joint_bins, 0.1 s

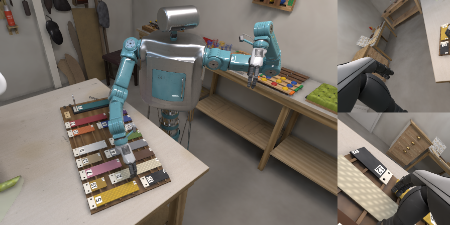R joints 54 4 -33 56 38 -61 -19, 630 -66 44, 0 0 -100, 75 66 0, 69, tips 15 5 125, 21 89 126, 4 89 125. L joints -8 87 72 123 100 -108 32, 314 411 450, 0 0 -100, -100 0 0, 96, tips 15 12 123, 21 -106 124, 4 -106 125. Torso joints 320. Base. Camera 1329 229 937, -79 -14 -59, -22 97 5

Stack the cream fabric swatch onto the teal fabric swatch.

128 127 128 125 128 130 126 166 128 130 128 128 126 128 128 126 128 128 128 128 128 128 128 128 255 128 128 128 128 128 128 128 128 128 128 128 128 128
